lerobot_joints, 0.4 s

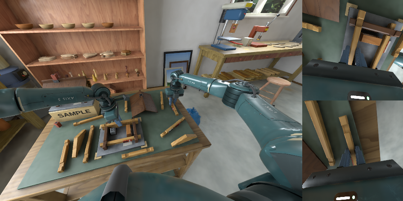R joints 78 35 -87 58 -96 82 28, 589 -298 27, -1 0 -100, -10 -99 0, 17. L joints 95 25 -110 90 -81 63 -28, 484 58 59, 0 -17 -99, -100 0 0, 19. Torso joints 362. Base. Camera 111 -21 499, 74 -19 -64, -25 -97 0
{"right_j1.pos": 77.9, "right_j2.pos": 35.4, "right_j3.pos": -87.1, "right_j4.pos": 57.7, "right_j5.pos": -96.1, "right_j6.pos": 81.6, "right_j7.pos": 28.4, "right_grip.pos": 16, "left_j1.pos": 94.8, "left_j2.pos": 24.7, "left_j3.pos": -110.0, "left_j4.pos": 89.8, "left_j5.pos": -80.6, "left_j6.pos": 63.3, "left_j7.pos": -28.2, "left_grip.pos": 18, "t1.pos": 362.0, "forward.pos": 0.0, "left.pos": 0.0, "turn_left.pos": 0.0}

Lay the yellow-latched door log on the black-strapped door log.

{"right_j1.pos": 78.2, "right_j2.pos": 35.7, "right_j3.pos": -87.0, "right_j4.pos": 58.2, "right_j5.pos": -96.1, "right_j6.pos": 81.8, "right_j7.pos": 28.6, "right_grip.pos": 8, "left_j1.pos": 95.2, "left_j2.pos": 24.7, "left_j3.pos": -110.0, "left_j4.pos": 90.2, "left_j5.pos": -80.6, "left_j6.pos": 63.4, "left_j7.pos": -26.9, "left_grip.pos": 27, "t1.pos": 362.0, "forward.pos": 0.0, "left.pos": 0.1, "turn_left.pos": 0.0}
